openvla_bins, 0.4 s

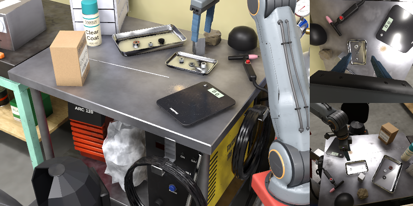R 177 -265 1666, -4 75 66, -62 50 -61, 78. Camera 916, -3 -82 -57

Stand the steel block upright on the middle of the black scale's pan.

133 108 177 134 168 165 155
